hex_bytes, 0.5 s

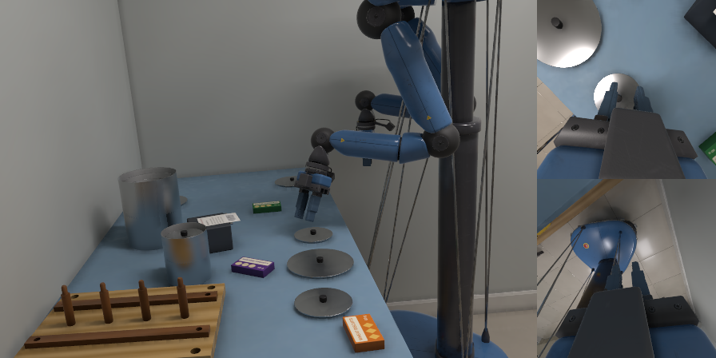R 327 477 1866, 0 100 0, 29 0 96, 21. L 64 506 1412, -32 90 -30, -68 0 74, 32. Base. Camera 574, -2 27 96, 100 8 0

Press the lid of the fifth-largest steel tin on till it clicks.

800800800800800800C766EE7748D08017CF800A9C800800800
